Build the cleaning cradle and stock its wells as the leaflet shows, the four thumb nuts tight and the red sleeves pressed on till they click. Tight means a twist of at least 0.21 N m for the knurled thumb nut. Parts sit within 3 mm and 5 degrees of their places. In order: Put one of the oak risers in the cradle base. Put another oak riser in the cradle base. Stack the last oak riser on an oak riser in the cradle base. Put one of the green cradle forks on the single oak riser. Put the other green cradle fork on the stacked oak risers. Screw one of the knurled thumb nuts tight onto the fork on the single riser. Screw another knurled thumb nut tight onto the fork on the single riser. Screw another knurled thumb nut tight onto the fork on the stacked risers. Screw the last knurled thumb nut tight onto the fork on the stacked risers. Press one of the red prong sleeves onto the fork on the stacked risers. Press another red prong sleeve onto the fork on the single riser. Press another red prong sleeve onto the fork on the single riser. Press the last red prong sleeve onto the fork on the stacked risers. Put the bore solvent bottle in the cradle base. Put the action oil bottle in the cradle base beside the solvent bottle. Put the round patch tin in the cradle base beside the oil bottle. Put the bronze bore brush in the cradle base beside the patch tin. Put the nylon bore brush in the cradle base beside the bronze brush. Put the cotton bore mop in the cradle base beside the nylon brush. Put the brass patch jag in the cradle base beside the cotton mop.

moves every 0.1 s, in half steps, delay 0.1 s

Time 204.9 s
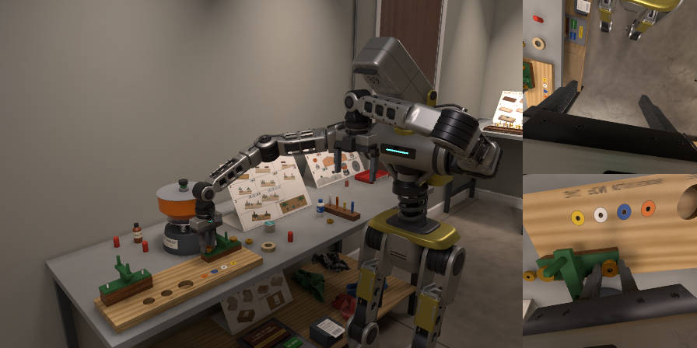C518 R447676577500600500420500441029e501595617 L565598538500600500568500427110e606552479

R502500498500610500500
R502500498500610500500e500498498
R502500498498608500500
R502502498498598500500e497492496
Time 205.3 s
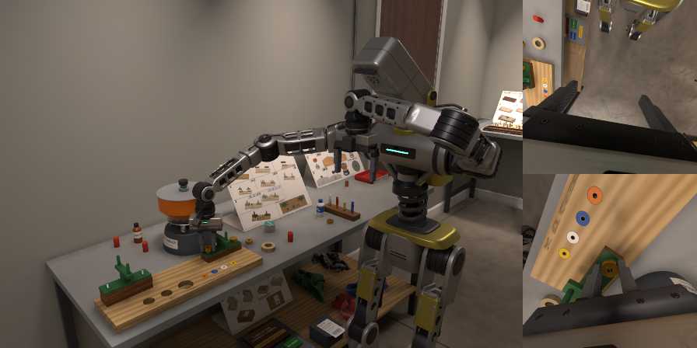C518 R447676577500600500402500519029e501595617 L565598538500600500568500427110e606552479

R502502498500580500500
R502500498500546500500
R502500498500516500500
hold
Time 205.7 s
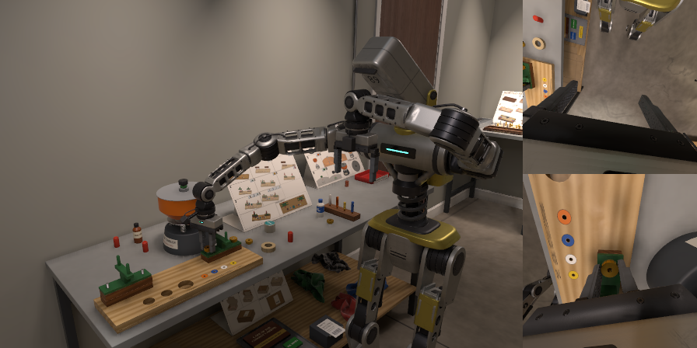C518 R447677577500600500416500554029e501594617 L565598538500600500568500427110e606552479

hold
R500500498500500500510
hold
R500500498
hold
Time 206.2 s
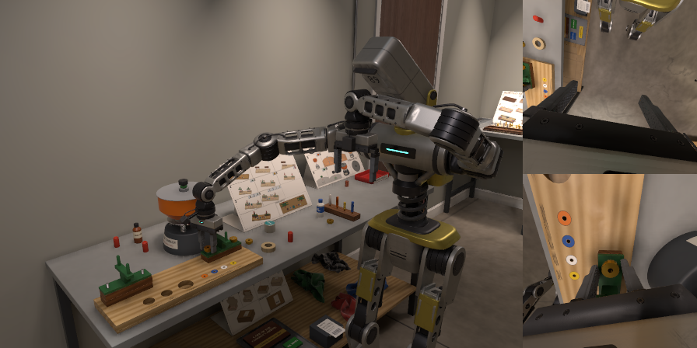C518 R447677577500600500416500555039e501594616 L565598538500600500568500427110e606552479

R500500500500494500500
R500500500500466500500
R500500500500434500500
R500500500500410500500
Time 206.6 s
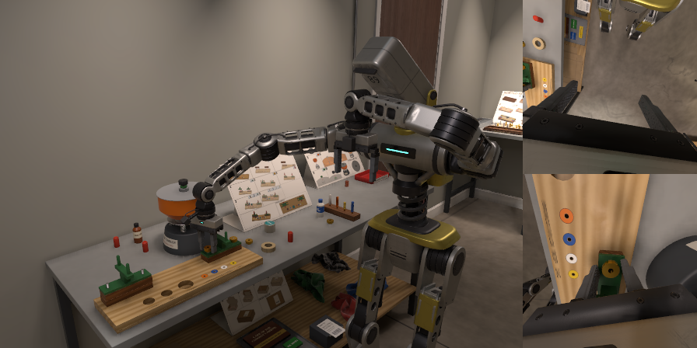C518 R447677577500600500411500545039e501594617 L565598538500600500568500427110e606552479

R500500500500398500500
R500502502500392500500
R500500500500390500500e500496500
R500500500500390500500
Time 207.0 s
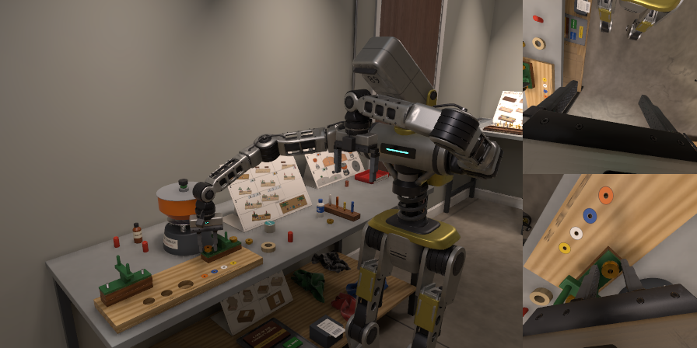C518 R447677577500600500404500473039e501595617 L565598538500600500568500427110e606552479

R500498498500390500500
R500502502500390500500
R500500500500390500500
R500500500500390500500e497500496
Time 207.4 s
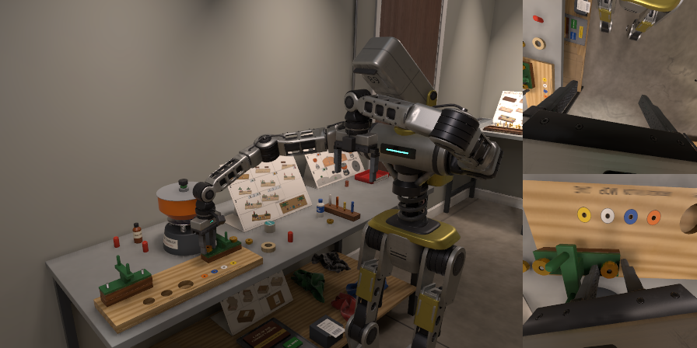C518 R447677577500600500464499407039e501596618 L565598538500600500568500427110e606552479

R500500500500390500500
R500500500500390500500
R500500500502390500500
R500500500500390500500
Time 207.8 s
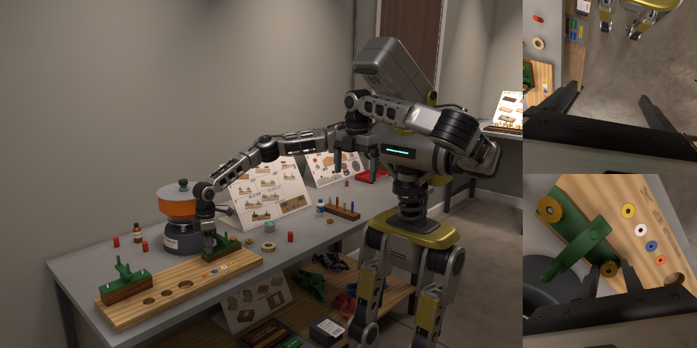C518 R447677577500600500545500411039e501596618 L565598538500600500568500427110e606552479

R500500498500390500500e500498498
R500500500500390500500
R500500498500392500500
R500500502500402500500
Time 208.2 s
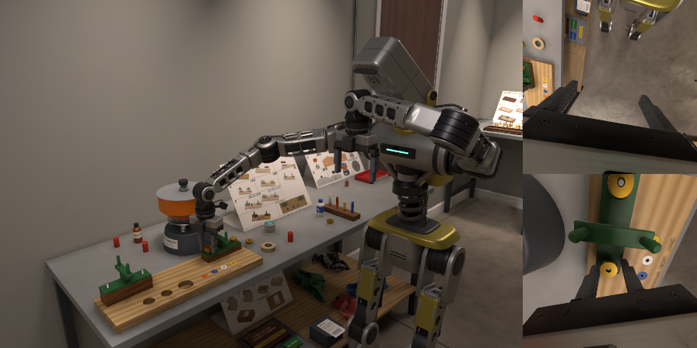C518 R447677577500600500593500463039e501596617 L565598538500600500568500427110e606552479

R498500500500420500500
R500500500500454500500e497496496
R500500500500484500500
R500500500
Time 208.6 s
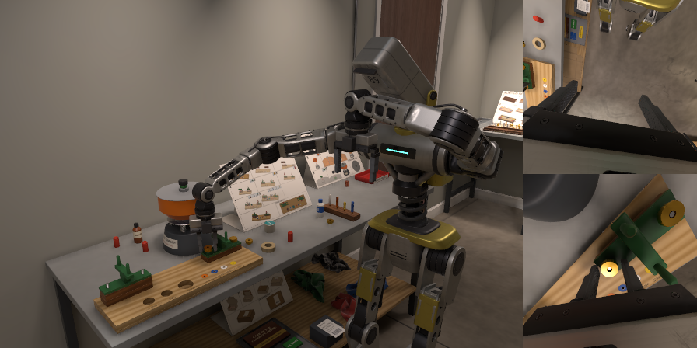C518 R447677577500600500598500520039e501597617 L565598538500600500568500427110e606552479

hold
R500500500500500500461
hold
hold
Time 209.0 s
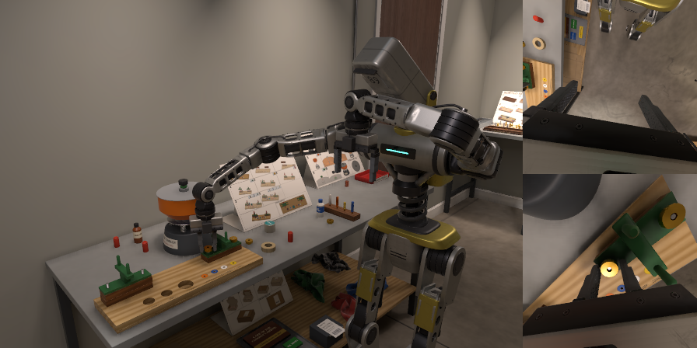C518 R447677577500600500598500521029e501596617 L565598538500600500568500427110e606552479

hold
R500500500500506500500
R500500500500534500500
R500500500500566500500
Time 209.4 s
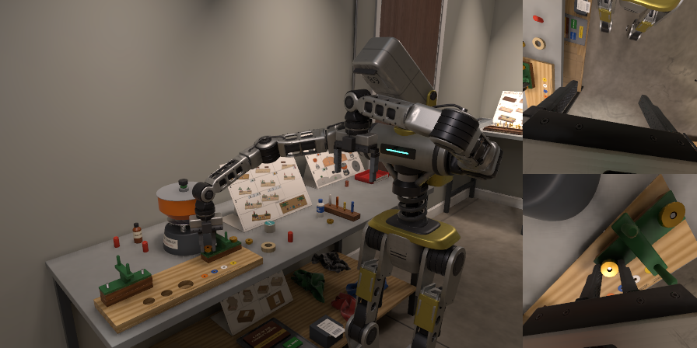C518 R447677577500600500599500516029e501596617 L565598538500600500568500427110e606552479

R500500500500590500500
R502500500500602500500
R502500500500608500500e498496498
R502500500500610500500
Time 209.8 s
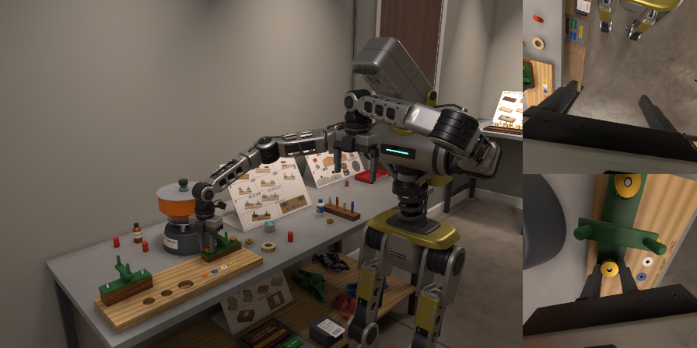C518 R447677577500600500581500441029e501596617 L565598538500600500568500427110e606552479

R504500499500610500500
R504500499500610500500e498492498
R504500497500610498500
R506500497500610498500
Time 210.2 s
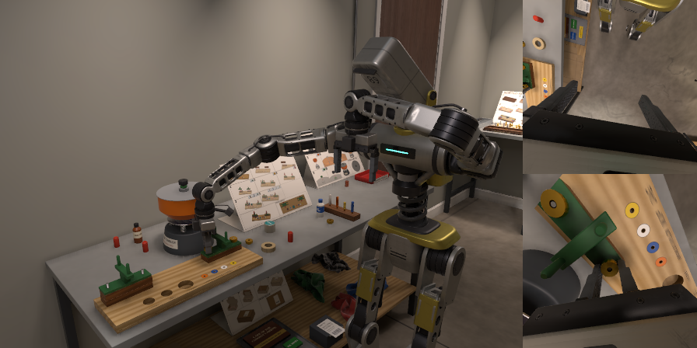C518 R446677577499600500521500402029e501596617 L565598538500600500568500427110e606552479

R506500497500610498500
R505500495500610498500
R505500495500610498500e499496496
R505500495500610498500
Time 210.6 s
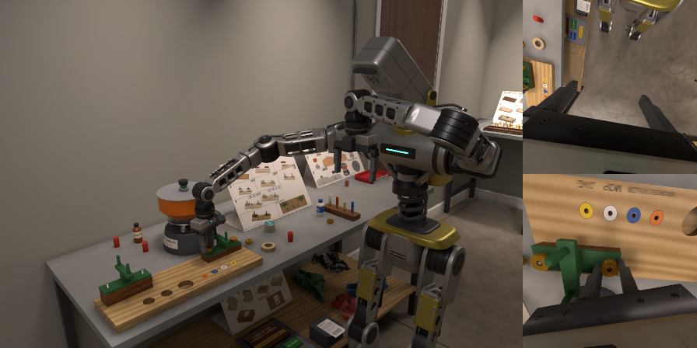C518 R447677577499600500441500419029e501596617 L565598538500600500568500427110e606552479

R503500494500610500500
R503500494500610500500
R503500492498610500500e497492494
R503500492498608500500
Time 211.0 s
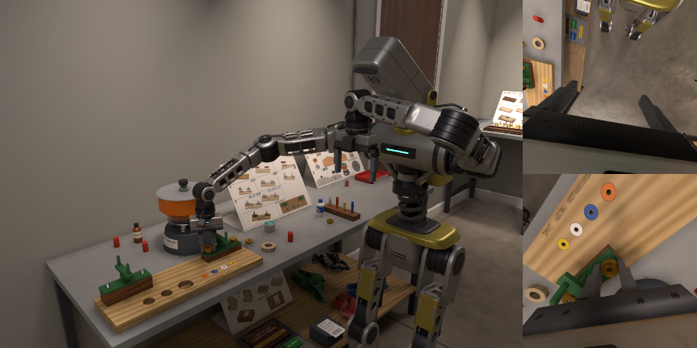C518 R447677578500600501401500489029e501595617 L565598538500600500568500427110e606552479

R501500492498596500500
R501500492498578500500
R499500492498546500500
R499500492498516500500
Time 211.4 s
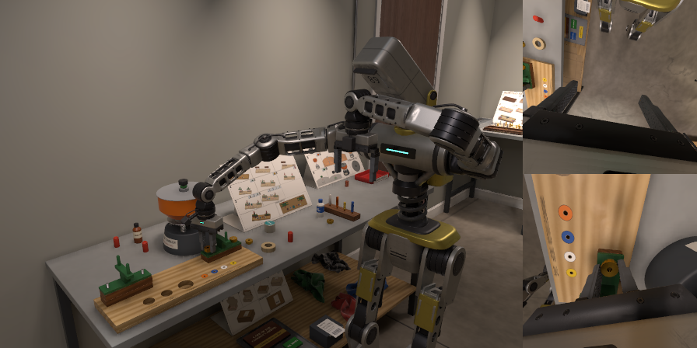C518 R447677578500600501415500552029e501594617 L565598538500600500568500427110e606552479

hold
hold
R499500492498498500510
hold
hold
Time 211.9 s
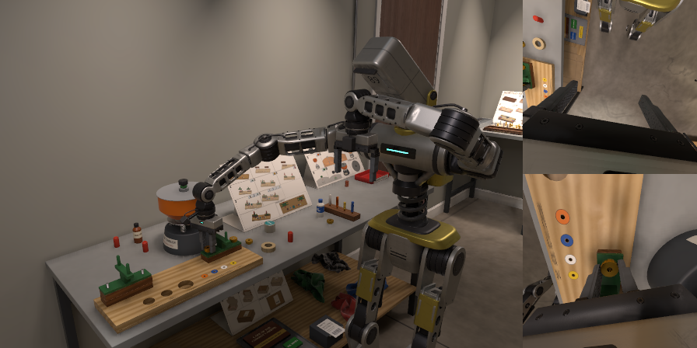C518 R447677577500600500416500555039e501594617 L565598538500600500568500427110e606552479

hold
R500500500500482500500
R500500500500450500500
R500500500500422500500
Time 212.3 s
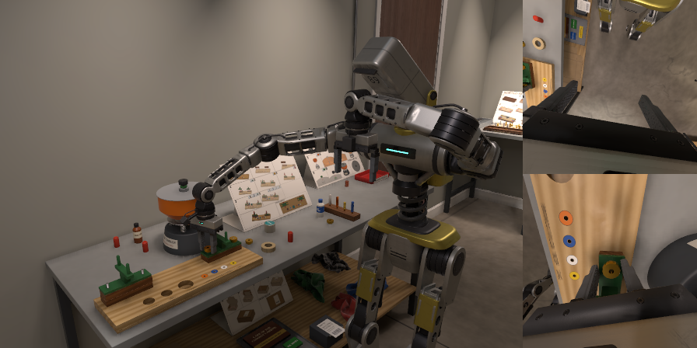C518 R447677577500600500413500550039e501595616 L565598538500600500568500427110e606552479

R500500502500402500500e500500502
R500500500500394500500
R500500500500390500500
R500500500500390500500e500500500
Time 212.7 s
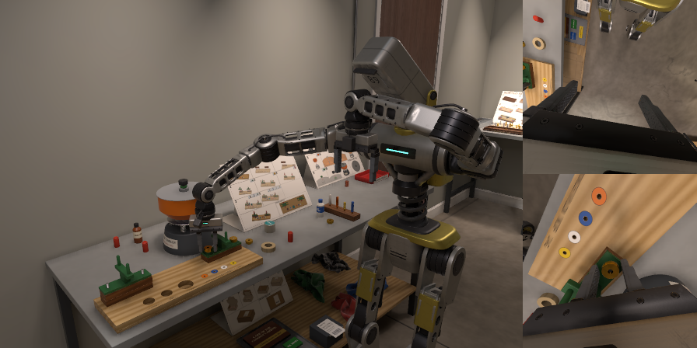C518 R447677577500600500401500484039e501595617 L565598538500600500568500427110e606552479

R500500500500390500500
R500500498500390500500
R500500500500390500500
R500500502500390500500e498498500
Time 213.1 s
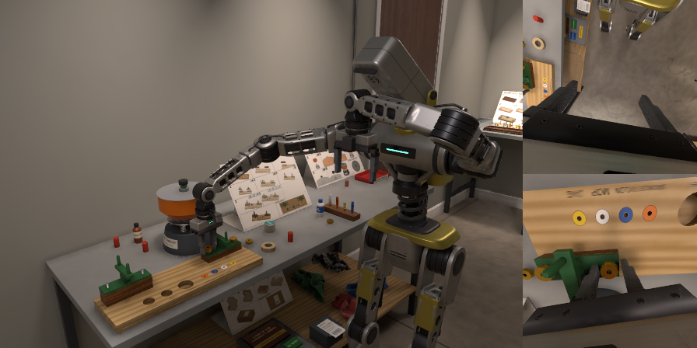C518 R447677576500600500446500416039e501596617 L565598538500600500568500427110e606552479

R500500500500390500500
R500500498500390500500
R500500500500390498500
R500500502500390500500
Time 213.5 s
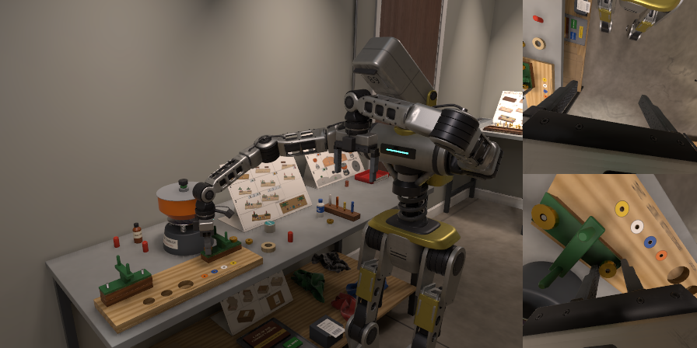C518 R447677576499600500526500403039e501596617 L565598538500600500568500427110e606552479

R500500500500390500500e500496498
R500500500500390500500
R498500498500390500500
R500502500500396500500
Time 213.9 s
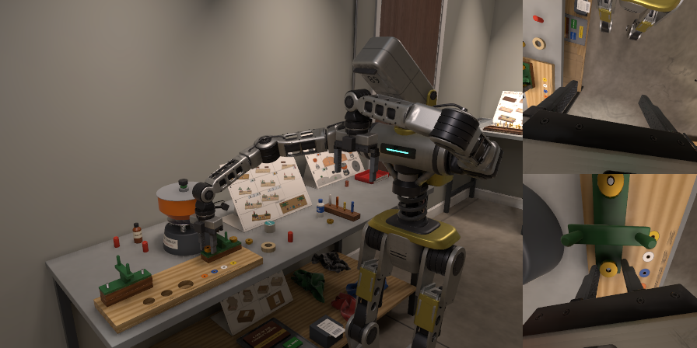C518 R447677576500600500589500454039e501596617 L565598538500600500568500427110e606552479

R500500500500410500500
R500500500500436500500
R500500500500470500500
R500500500
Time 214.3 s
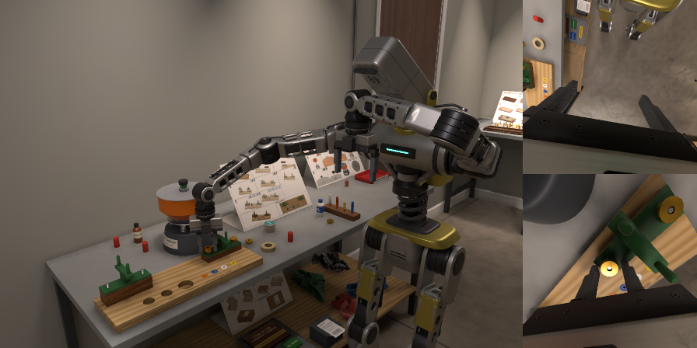C518 R447677576500600500598500518039e501597617 L565598538500600500568500427110e606552479

hold
R500500500500502500461
hold
hold
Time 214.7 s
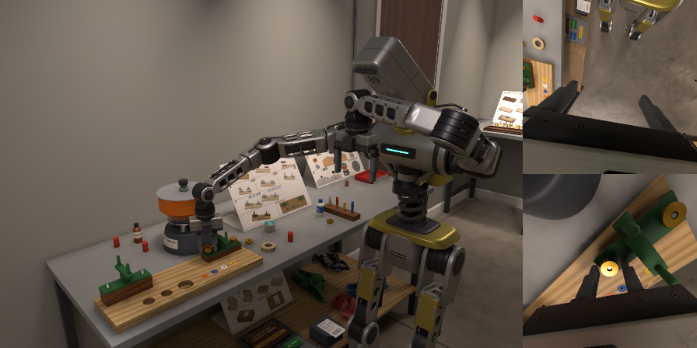C518 R447677576500600500598500521039e501597617 L565598538500600500568500427110e606552479

hold
hold
hold
R500500500500504500500
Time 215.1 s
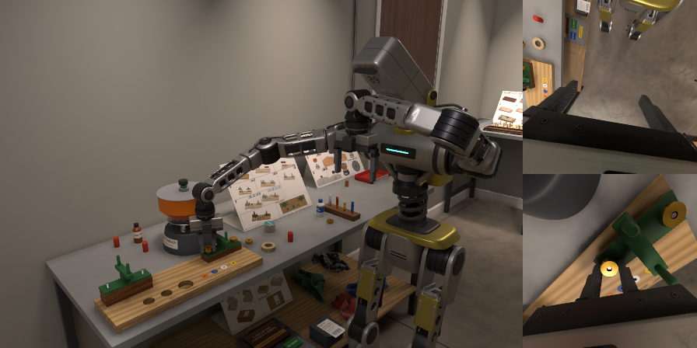C518 R447677576500600500598500521029e501597617 L565598538500600500568500427110e606552479

R500500500500532500500e500492500
R500500500500564500500
R500500500500590500500
R500500500500604500500
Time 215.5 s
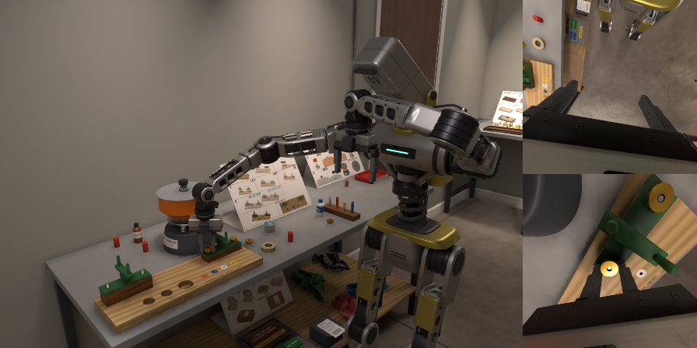C518 R447677576500600500599500488029e501597617 L565598538500600500568500427110e606552479

R502500500500610500500e498496498
R502500500500610500500
R504500499500610500500
R504500497500610500500
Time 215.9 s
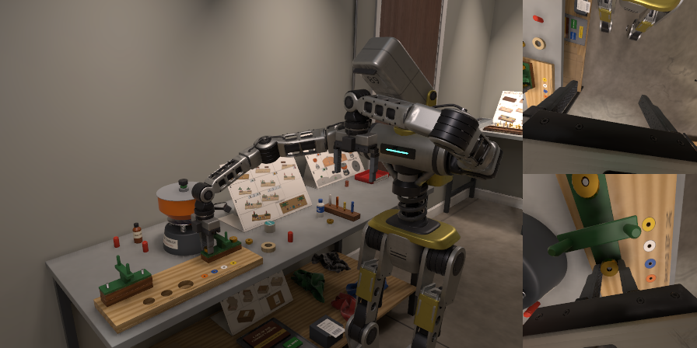C518 R446677577500600500558500419029e501596617 L565598538500600500568500427110e606552479

R506500497500610498500e500494498
R505500495500610498500
R507500495500610498500
R507500493500608498500
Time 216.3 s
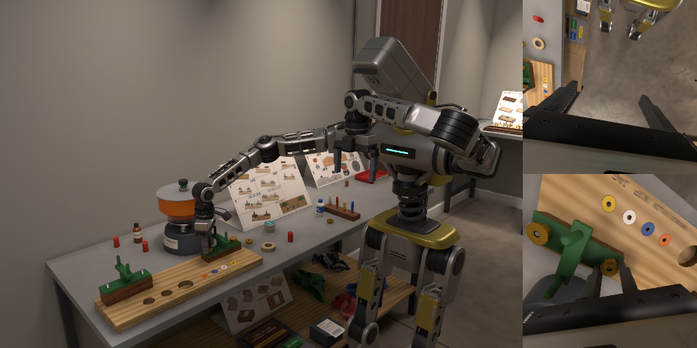C518 R446677577499600500479500402029e501596617 L565598538500600500568500427110e606552479

R507500493500608498500e499496496
R505500491500610498500e501494494
R505500489498610498500e499494494
R505500489498610500500
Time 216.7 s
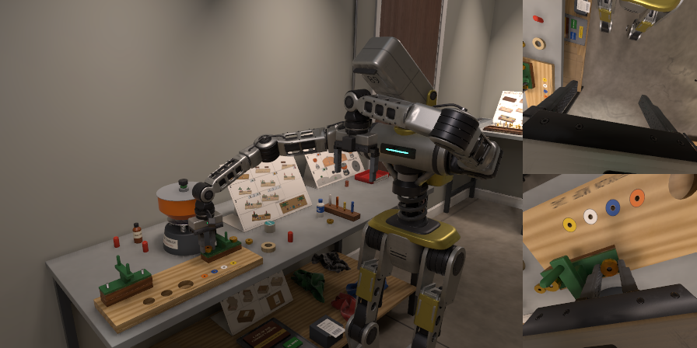C518 R447677578500600501414500450029e501595617 L565598538500600500568500427110e606552479

R502500488498610500500
R502500488498606500500
R500500488498596500500
R498500488498580500500
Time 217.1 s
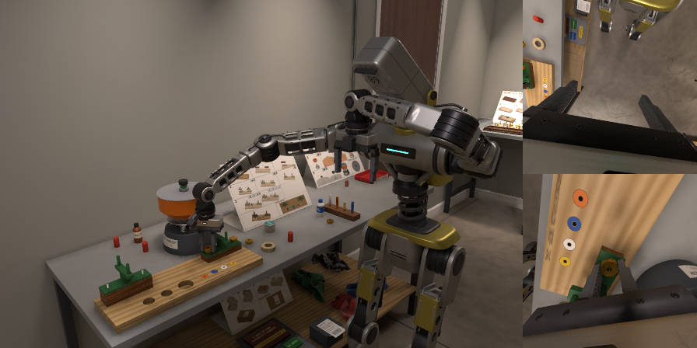C518 R447677578500600501407500536029e501595617 L565598538500600500568500427110e606552479

R498500488498546500500
hold
R496500488496502503500
hold
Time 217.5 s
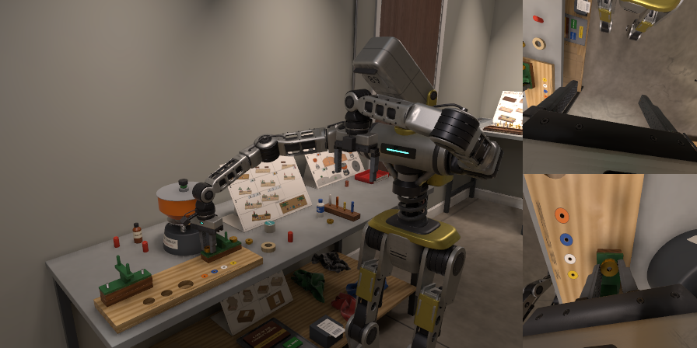C518 R447677578501600501416500555029e501595616 L565598538500600500568500427110e606552479

hold
R496500488498498500510
hold
hold
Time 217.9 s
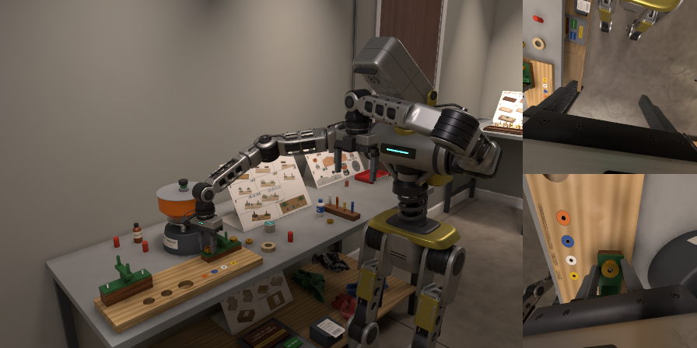C518 R447677576501600500416500555039e501595616 L565598538500600500568500427110e606552479

hold
R500500502498494502500e496492501
R500500500500464502500
R500498498500430500500
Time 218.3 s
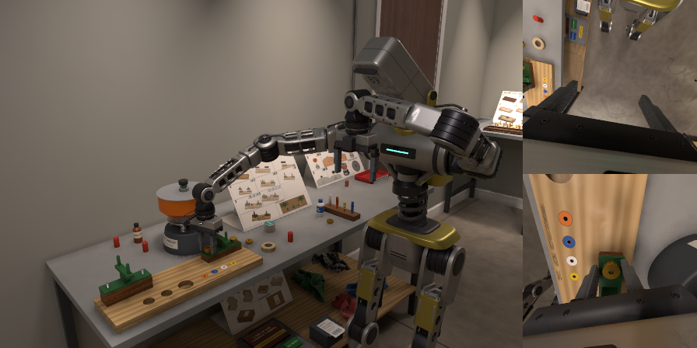C518 R447677576499600500411499545039e501594616 L565598538500600500568500427110e606552479

R502500500500406498500
R500500502500396500500
R500500500500392500500
R500500498500390500500e500500498
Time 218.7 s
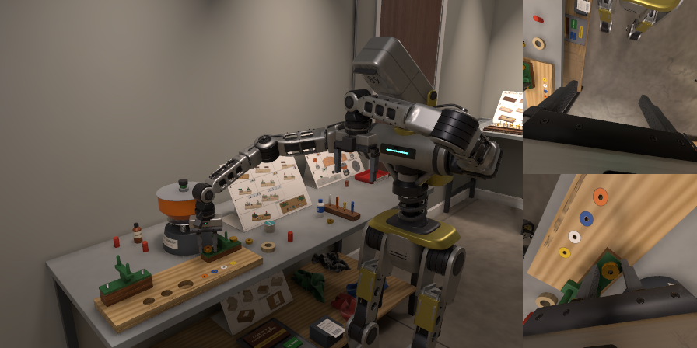C518 R447677576500600500402500481039e501595616 L565598538500600500568500427110e606552479

R500500500500390500500
R500500500500390500500
R500500500500390500500
R500500500500390500500e500496500
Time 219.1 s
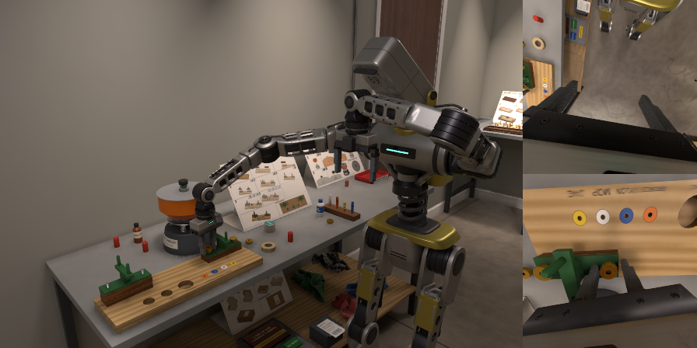C518 R447677576500600500448500415039e501596617 L565598538500600500568500427110e606552479

R500500500500390500500
R500500498500390500500
R500500500500390500500
R498500500500390500500
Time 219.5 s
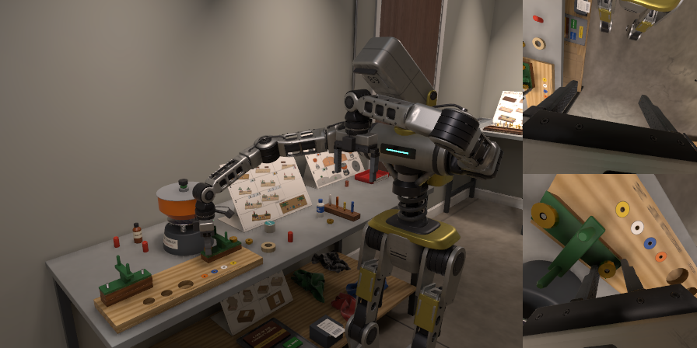C518 R447677576500600500538500407039e501596617 L565598538500600500568500427110e606552479

R500500500500400500500e497496496
R500500498500416500500
R500498498500450500500
hold
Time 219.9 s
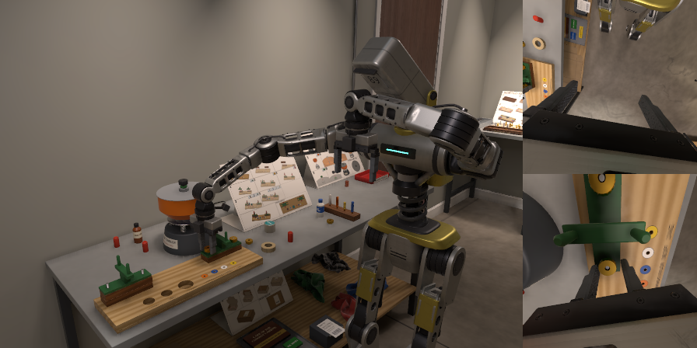C518 R447677576500600500582500443039e501596616 L565598538500600500568500427110e606552479

R500500500500498500500
hold
R500500500500500500461
hold
hold
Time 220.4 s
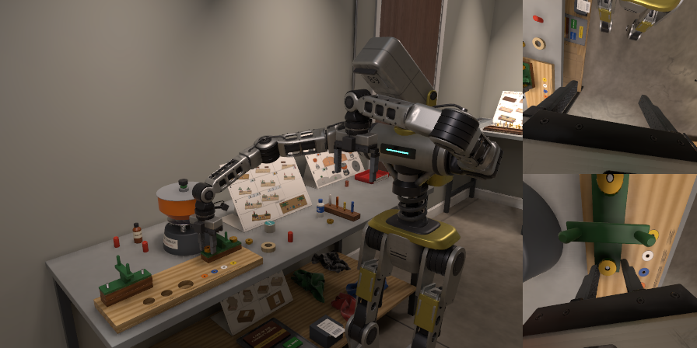C518 R447677576499600500584501446030e501596617 L565598538500600500568500427110e606552479

hold
R504500497500520498500
R504500497500554498500
R504502497500582498500
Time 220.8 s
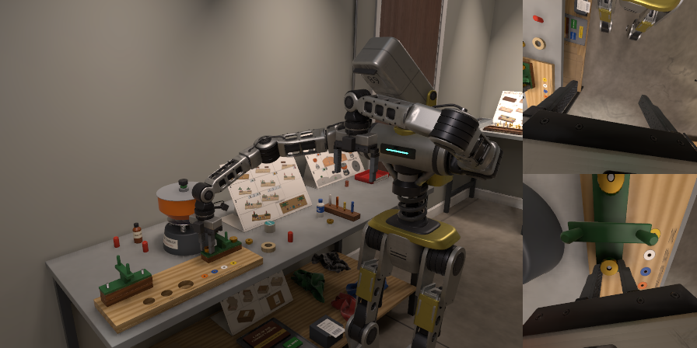C518 R446677576499600500581500441029e501596616 L565598538500600500568500427110e606552479

R504502497500600498500
R505502495500608500500
R505502495500612500500e500494498
R507502493498612498500
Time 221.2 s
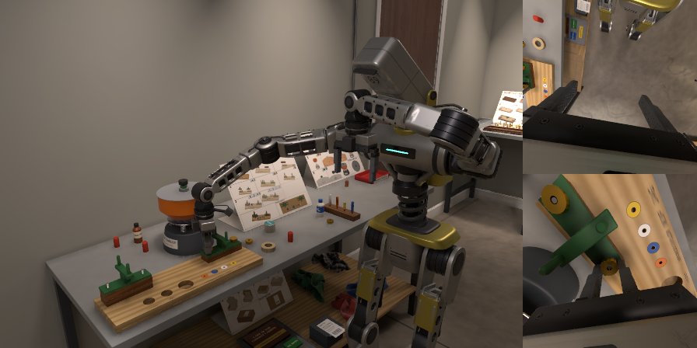C518 R446677577499600500524501403029e501597617 L565598538500600500568500427110e606552479

R507502491498610498500
R507502489498610498500
R507502489498612498500e499494496
R506502487498612500500e497492494
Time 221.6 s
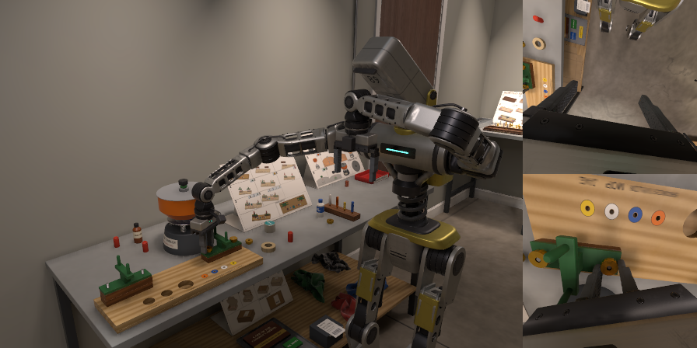C518 R446677578500600501444500417029e501596617 L565598538500600500568500427110e606552479

R504502485498610500500e499496494
R504502483498610500500e499500492
R502502484496610501500e497498492
R500502484496606501500
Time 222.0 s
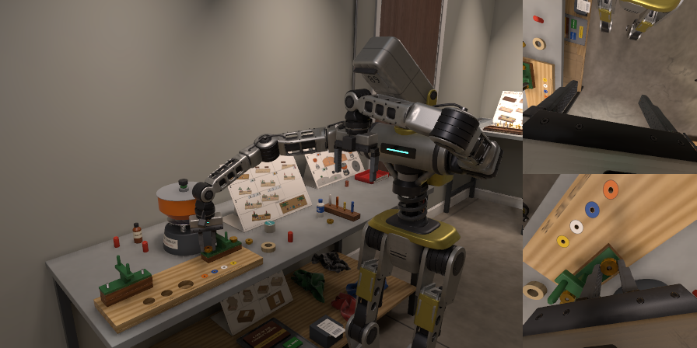C518 R447677578500600502401500486029e501595616 L565598538500600500568500427110e606552479

R497502482496596503500
R497502482496570503500
R496502484496532503500
hold
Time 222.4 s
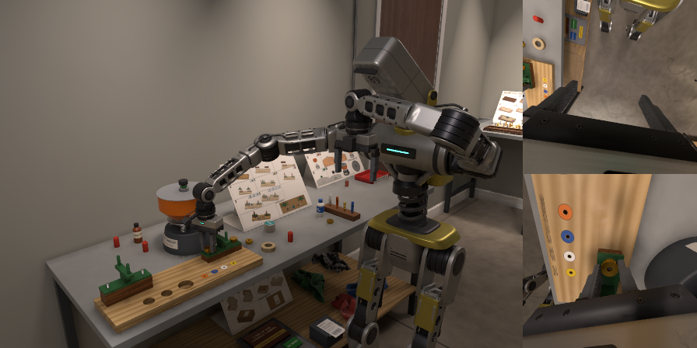C518 R447677577500600501414499551028e501594616 L565598538500600500568500427110e606552479

hold
R499502490498500500512
hold
hold
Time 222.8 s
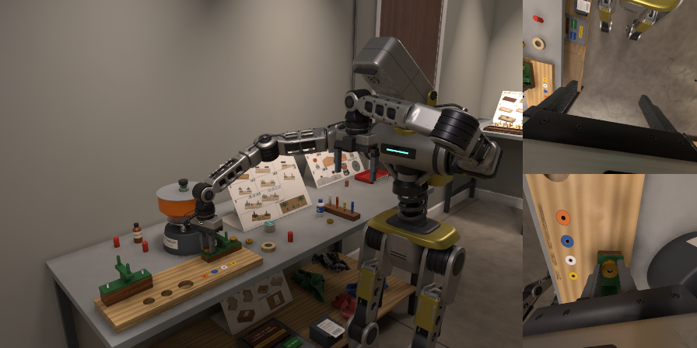C518 R447677577500600501416499554027e501594616 L565598538500600500568500427110e606552479

R500500500
R500498502498496500500
R500500502500466500500
R500502500500430500500
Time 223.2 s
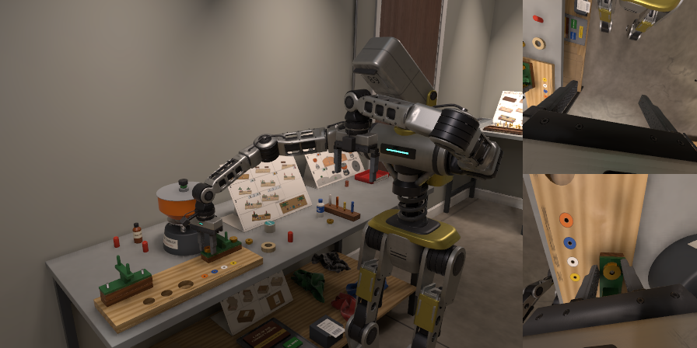C518 R447677576500600500413500550039e501595616 L565598538500600500568500427110e606552479

R500500498500406500500
R500500500500396500500e500498500
R500500500500392500500
R500498500500390500500
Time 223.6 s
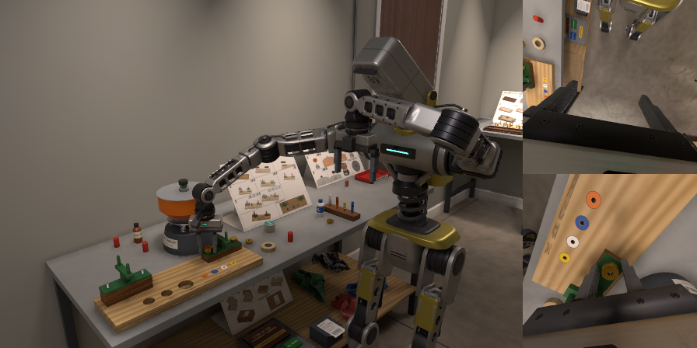C518 R447677576500600500400500491039e501595616 L565598538500600500568500427110e606552479

R500500502500390500500
R500500500500390500500e500500500
R500500500500390500500
R500500498500390500500
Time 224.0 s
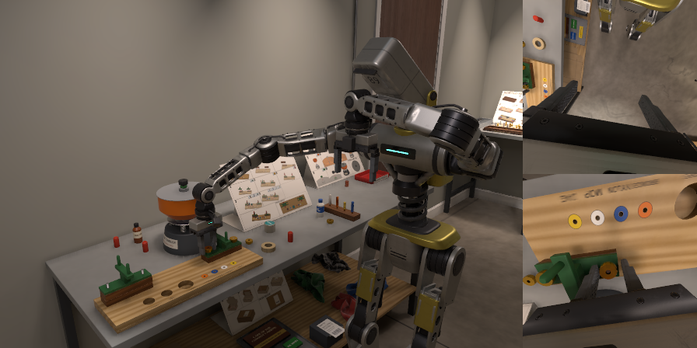C518 R447677576500600500439500421039e501596616 L565598538500600500568500427110e606552479

R500502500500390500500
R500500500500390500500e497500496
R498500500500390500500
R500500500500392500500
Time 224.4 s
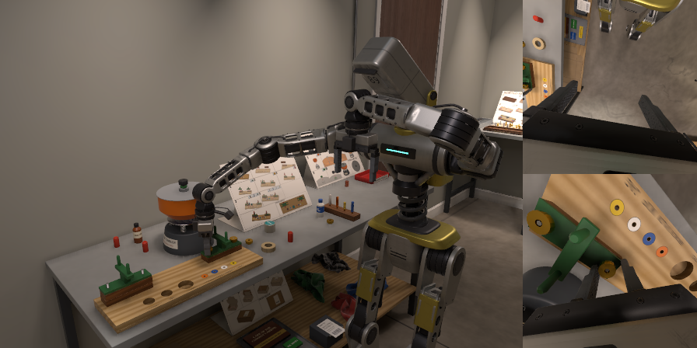C518 R447677576500600500518500402039e501596616 L565598538500600500568500427110e606552479

R502502502502400500500
R500500500500414500500
R500500498500450500500
R500500500500484500500
